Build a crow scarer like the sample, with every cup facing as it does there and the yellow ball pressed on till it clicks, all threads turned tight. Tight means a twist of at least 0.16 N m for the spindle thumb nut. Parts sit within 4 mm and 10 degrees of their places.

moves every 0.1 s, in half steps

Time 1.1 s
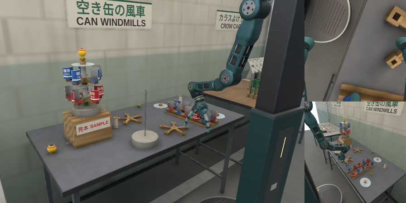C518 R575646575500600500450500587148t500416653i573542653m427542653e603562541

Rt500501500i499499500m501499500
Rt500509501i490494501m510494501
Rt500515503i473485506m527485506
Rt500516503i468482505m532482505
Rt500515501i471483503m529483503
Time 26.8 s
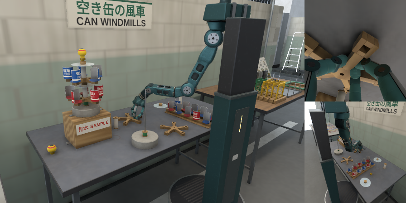C518 R472654624473594479560500420006t500477651i505503653m495503653e560594598

R498436492500498498500
R497426482500494498500t500532480i458476453m542476453
R494410462500488496500t500536476i455474445m544474445
R495402440498484494500t500539472i454473437m546473437
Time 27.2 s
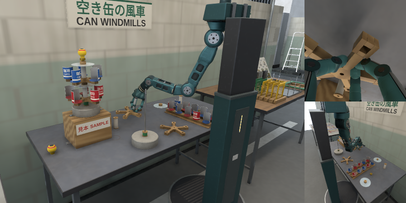C518 R472639620475594478564499423006t500477651i505503653m495503653e559593597

R494398426498482494500t500541470i453473433m547473433
R496402418498478496500
R495404414500478498500
R497406414500478498500
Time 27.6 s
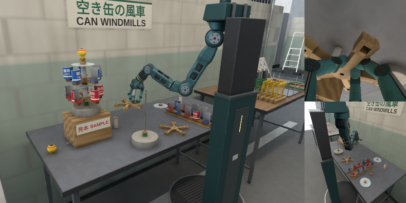C518 R471618604481595475574497433006t500477650i505503653m495503653e553591594

R499404412498478500500
R501406412498478500500
R501410414498480502500
R504416420498482504500
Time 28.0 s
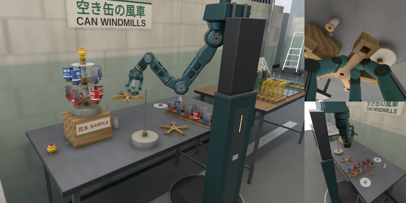C518 R471599585484595472583498445006t500477650i505503653m495503653e544587589

R505432436498486506500
R504452456498490504500
R501476478498494502500
R500492492
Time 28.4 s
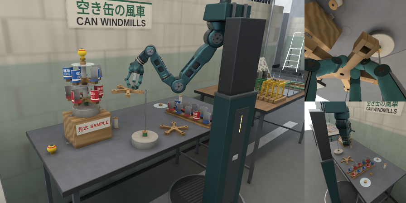C518 R472588575483594470587500451006t500477650i505503653m495503653e540584585

hold
hold
R500496502
R500484502e500484500
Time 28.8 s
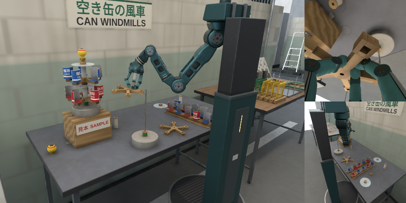C518 R472588575484594470588500452006t500477650i505503653m495503653e539584585

R500468500e502468500
R500454500e500456500
R502446500e494452500
R500446500e494452500
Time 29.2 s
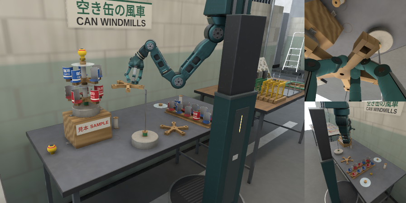C518 R472579575484594470587500452006t500477650i505503653m495503653e539575585

R500454500e498456500
R500458500e500458500
R500460500e502460500
R500458500e502458500
